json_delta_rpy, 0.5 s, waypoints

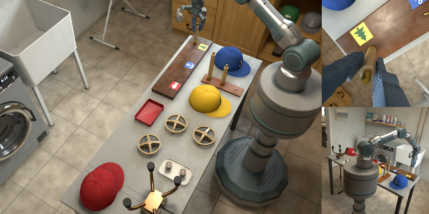R 729 -119 157, -2 1 -100, 61 79 0, 24. Base. Camera -197 1198 1422, 41 -44 -80, -73 -68 0

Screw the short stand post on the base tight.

{"arm": {"position": {"x": 5.0, "y": -12.7, "z": 0.3}, "rotation": {"roll": -0.9, "pitch": -0.5, "yaw": -69.6}, "grip": 0.00}}
